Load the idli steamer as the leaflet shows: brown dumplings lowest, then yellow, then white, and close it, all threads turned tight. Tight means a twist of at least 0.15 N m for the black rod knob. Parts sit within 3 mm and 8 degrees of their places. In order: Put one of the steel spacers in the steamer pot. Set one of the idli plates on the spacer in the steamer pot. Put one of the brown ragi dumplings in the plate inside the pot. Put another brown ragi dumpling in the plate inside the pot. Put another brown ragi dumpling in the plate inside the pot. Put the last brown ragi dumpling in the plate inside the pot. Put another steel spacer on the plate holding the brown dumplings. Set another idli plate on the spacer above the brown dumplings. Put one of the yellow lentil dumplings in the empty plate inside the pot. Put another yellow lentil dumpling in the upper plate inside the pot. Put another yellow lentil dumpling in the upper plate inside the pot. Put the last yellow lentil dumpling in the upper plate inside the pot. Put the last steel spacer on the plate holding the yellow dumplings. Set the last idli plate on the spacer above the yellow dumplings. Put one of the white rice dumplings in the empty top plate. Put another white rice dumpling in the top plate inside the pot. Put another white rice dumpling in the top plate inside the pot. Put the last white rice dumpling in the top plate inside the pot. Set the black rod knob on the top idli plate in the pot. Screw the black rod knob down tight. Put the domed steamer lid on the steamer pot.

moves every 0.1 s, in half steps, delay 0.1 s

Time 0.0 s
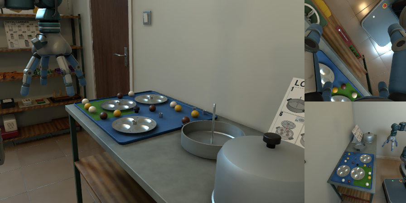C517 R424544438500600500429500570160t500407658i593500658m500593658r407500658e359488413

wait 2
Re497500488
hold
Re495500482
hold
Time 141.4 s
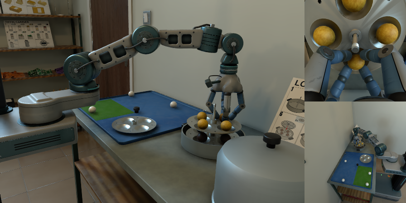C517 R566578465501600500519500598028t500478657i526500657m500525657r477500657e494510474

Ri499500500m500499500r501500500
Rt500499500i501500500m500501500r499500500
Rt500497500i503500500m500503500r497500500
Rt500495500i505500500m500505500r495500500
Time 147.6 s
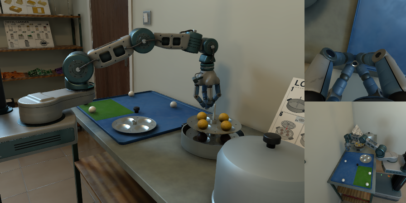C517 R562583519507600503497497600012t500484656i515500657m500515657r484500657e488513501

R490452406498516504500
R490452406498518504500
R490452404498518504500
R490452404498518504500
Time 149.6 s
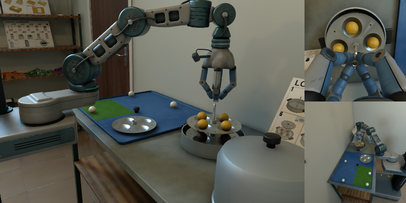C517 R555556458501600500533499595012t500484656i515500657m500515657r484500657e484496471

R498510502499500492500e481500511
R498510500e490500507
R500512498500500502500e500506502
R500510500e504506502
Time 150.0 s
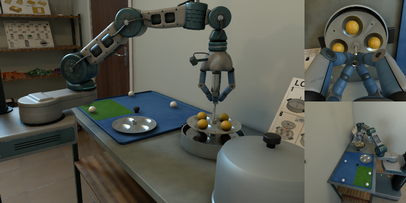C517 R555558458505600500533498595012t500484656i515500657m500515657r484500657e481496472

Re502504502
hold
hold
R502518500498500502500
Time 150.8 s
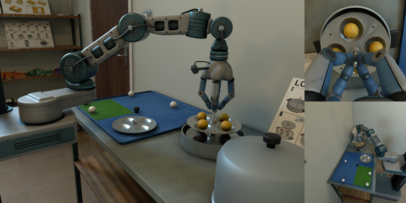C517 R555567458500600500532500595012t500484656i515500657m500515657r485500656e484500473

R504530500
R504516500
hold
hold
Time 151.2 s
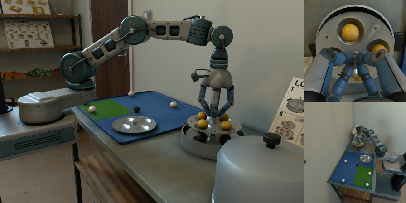C517 R555572458499600500533500595012t500484656i515500657m500515657r485500656e485503473

R502500500500500500500
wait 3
R500500500
hold
Rt500507497m501484491
hold
Rm501484491r514500493
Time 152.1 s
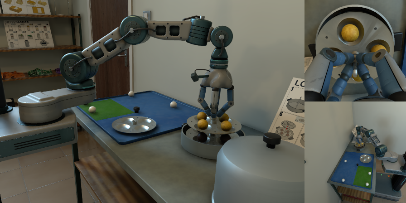C517 R555572458499600500533500595012t500484656i515500657m500515657r484500656e485502474

Rt500504498i492500496m500492496r507500497
Rt500500499i501500500m500501500r499500500
Rt500498500i503500500m500503500r498500500
Rt500496500i504500500m500504500r496500500
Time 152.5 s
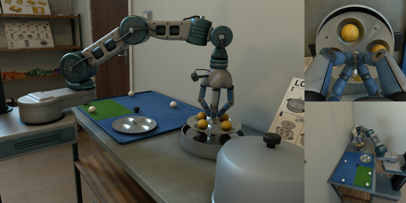C517 R555572458499600500533500595014t500483656i516500658m500516657r483500657e485502474

Rt500492501i509500500m500508500r493500500
hold
Rt500496501i506500500
hold
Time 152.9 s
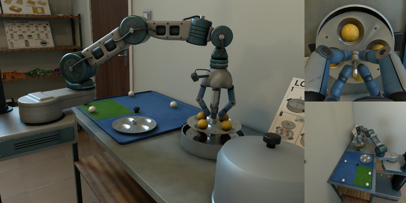C517 R555572458499600500533500595029t500476657i524500658m500523657r477500657e485502474

R502486500
R502464500500500496500
R496440502500500494500r499500500
R481424509500498494500
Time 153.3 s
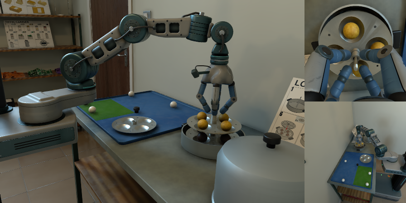C517 R555567458501600500533500595030t500475657i525500658m500524657r476500657e484501473

R457434523500496498500
R432462538500496504500
R415490550501494508500
R409510550500494506500e419472545
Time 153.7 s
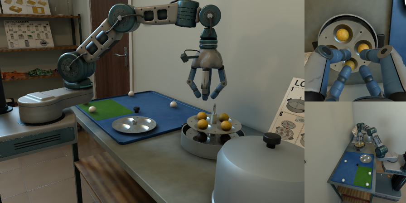C517 R545556463502600500530500595030t500475657i525500658m500525657r475500657e475493478

R409522548500494502500
R409528548498494502500
R411532548498492502500
R413536548500492502500
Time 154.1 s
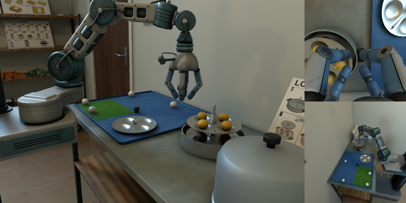C517 R525561474500600500526500597030t500475657i525500658m500525657r475500657e457486486

R413536548500492500500
R413536548500492500500
R413536548500492502500
R415538546500494502500
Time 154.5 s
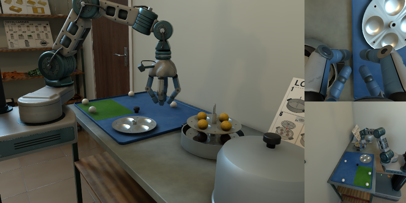C517 R507569484501600500520500598030t500475657i525500658m500525657r475500657e441481492

R417538546498494500500
R417540546498494500500
R425538541500494500500
R438536534
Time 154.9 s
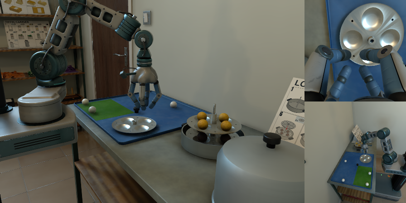C517 R489577493501600499515500599030t500475657i525500658m500525657r475500657e427478495

R456530525500496502500e472504504
R469526518
R483516509
R494508502
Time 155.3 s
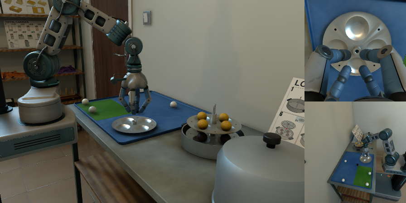C517 R480583498500600500513500599030t500475657i525500658m500525657r475500657e421478496

hold
hold
R500502500
R498516500
R496534500
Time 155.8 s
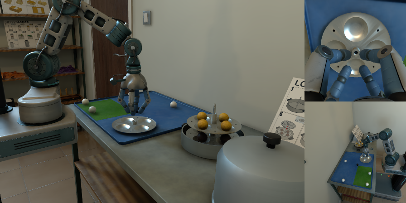C517 R480584498500600500513500599030t500475657i525500658m500525657r475500657e421478496

R498544500502498500500
R500544500
R500536500
R500526500
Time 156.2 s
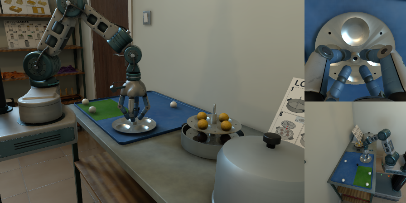C517 R480592498500600500512500599030t500475657i525500658m500525657r475500657e425480496

R500514500
hold
hold
hold
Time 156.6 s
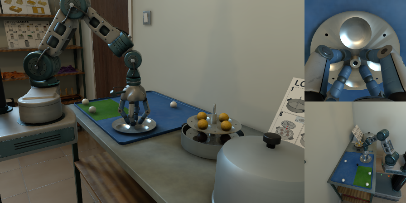C517 R480596498500600500512500599030t500475657i525500658m500525657r475500657e427482496

Rt500504500i495500499m500496500r504500500
Ri495500499
Rt500504500i495500500m500496500
Rt500505500i496500500m500495500r504500500
Ri496500500r504500500
Rt500505500i495500500m500495500
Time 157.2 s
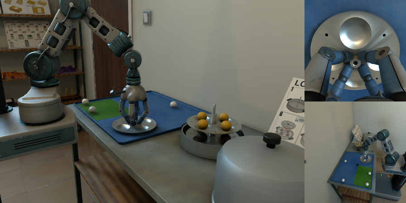C517 R480596498500600500512500599020t500481658i520500657m500520657r480500657e427481496

Rt500499500i501500500m500501500r504500500
Rt500505498i494500497m500493497r505500498
Rt500511494i484500491m500483491r515500492
Rt500517491i476500486m500476486r522500487
Rt500513493i481500490m500481489r517500490
Rm500481490r516500491
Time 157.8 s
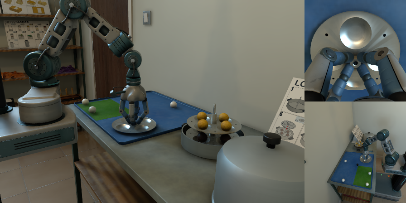C517 R480596498500600500512500599016t500483657i518500657m500518657r483500657e427482496

R502484500
R506462498
R521438489
R541422477500500498500
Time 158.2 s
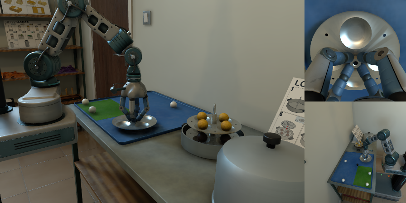C517 R480591498500600500512500599016t500483657i518500657m500518657r483500657e425480496

R562420466t500513493i479500489m500479488r519500489
R574426459500498498500t500515492i477500487m500476486r521500488
R583436453t500517491i475500485m500474484r524500486
R587444452
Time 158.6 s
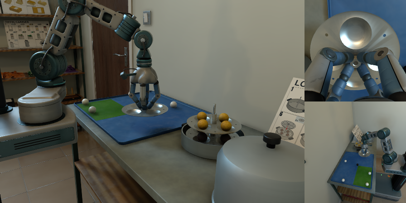C517 R494575491502600500511500599016t500483657i518500657m500518657r483500656e427478495

R589450450500498498500
R591452450
R591454448500498496500e571522477
R593458448e575530475
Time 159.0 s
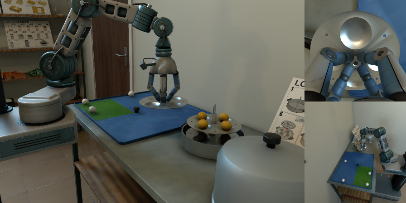C517 R513564480502600500510500599016t500483657i518500657m500518657r483500656e440480491

R593460448
R595460448500498496500
R597464446
R595466448500498496500
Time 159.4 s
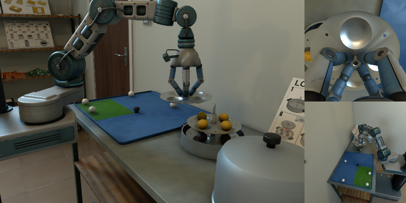C517 R533556469504600500509500600016t500483657i518500657m500518657r483500656e457486485

R587476450
R577488455500500494500
R560502466
R539514479
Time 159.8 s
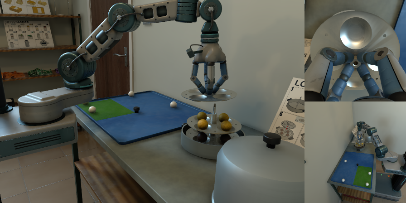C517 R550551459506600499508500600016t500483657i518500657m500518657r483500656e475492476

R519516491500498500500
R508508497
hold
hold
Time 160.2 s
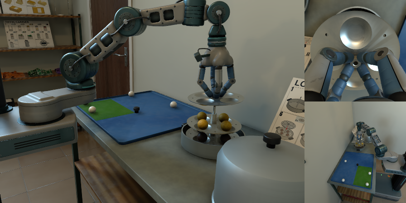C517 R554554458506600499507500600016t500483657i518500657m500518657r483500656e480496473

hold
R498502500
R498506498502500500500
R500510498
R500510498
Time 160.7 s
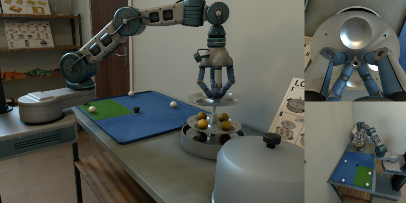C517 R554555458506600500508500600016t500483657i518500657m500518657r483500656e480495473

R498512502
R498510502
R500510498500500502500t500516491m501474484
R500508498m501474484
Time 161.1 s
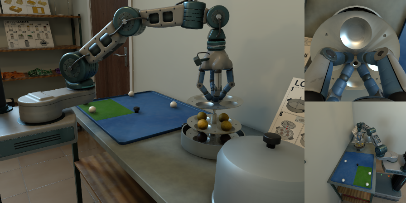C517 R554557458506600500507499600016t500483657i518500657m500518657r483500656e480496473

Rm501474484
Rm501474484
Rm501474484
Rm501474484
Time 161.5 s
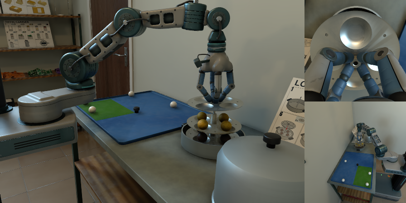C517 R554558457505600500507499600016t500483657i518500657m500518657r483500656e480496473

R500502500m501474484
R502516500500498504500m501474484
R504532500501498508500m501474484
R504536500499500508500m502474484e520530507
R502528500498500504500m502473484e516526507
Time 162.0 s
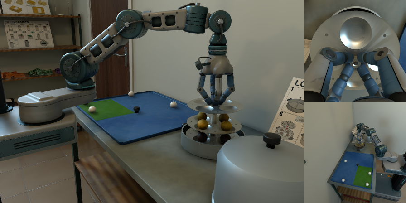C517 R554562457502600501507499600016t500483657i518500657m500518657r483500656e482498472

R500514502m502473484
Rm502473484
Rm502473484
Rm502473484
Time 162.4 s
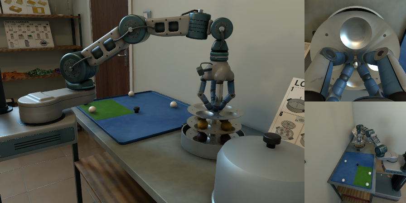C517 R555566457500600500507500600016t500483657i518500657m500518657r483500656e484502473

Rm502473484
R500500500t500508496i487500493m501486493r512500493
Rt500501500i501500500m500500499r501500500
Rt500498500i502500500m500502500r498500500
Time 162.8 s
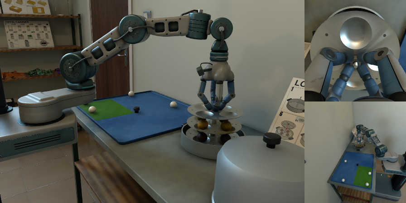C517 R555566457500600500507500600016t500483657i518500657m500518657r483500657e484502474

Rt500496500i504500500m500504500r496500500
Rt500489500i510500500m500510500r489500500
Rt500486500i513500500m500513500r486500500
Rt500490500i509500500m500509500r490500500
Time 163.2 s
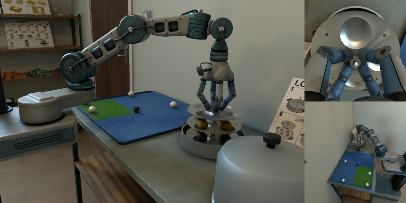C517 R555566458500600500507500600031t500475657i525500657m500525657r476500657e484502474

Rt500496500r495500500
hold
hold
R500486500
R498464502500500496500
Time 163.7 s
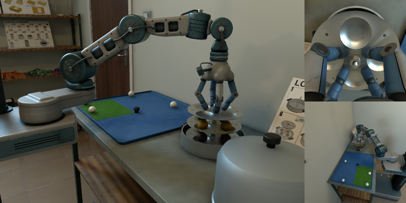C517 R554566458500600500507500600044t500468657i531500657m500531657r469500657e484502474

R493448522501500492500
R484446555502500494500
R480462586
R477488602
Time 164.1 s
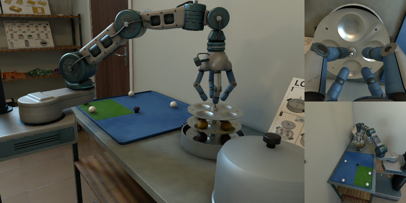C517 R553557463504600500507499600044t500468657i531500657m500531657r469500657e480497476

R475508606500500504500
R473518606500500506500
R475524606500500506500
R475528606500500506500
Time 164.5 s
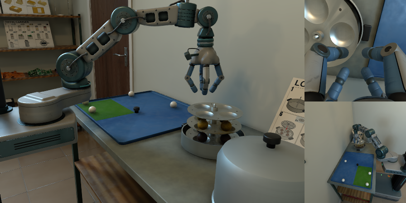C517 R548557484502600500507499600044t500468657i531500657m500531657r469500657e474494487

R475530604
R475530604e479514551
R473532604
R473532604
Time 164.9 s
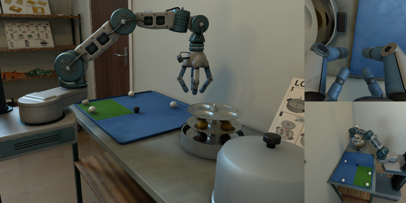C517 R542563506500600500507500600044t500468657i531500657m500531657r469500657e471496498

R475532602
R477532602500500500500
R475532604
R475534604
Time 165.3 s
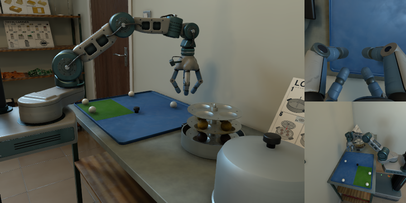C517 R537570528500600500507500600044t500468657i531500657m500531657r469500657e468499509

R475534602e491530549
R474536600e493536549
R476536592500500500500
R481534579
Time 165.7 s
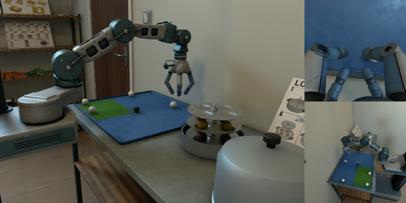C517 R531577550500600500507500600044t500468657i531500657m500531657r469500657e466505519

R488530559
R490526539
R495518522
R499508510
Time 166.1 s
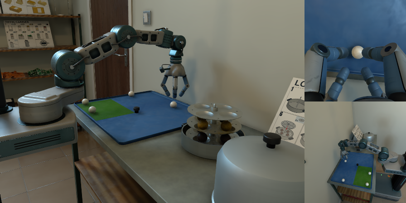C517 R528584563499600499507501600044t500468657i531500657m500531657r469500657e467510526

hold
hold
hold
R498518498
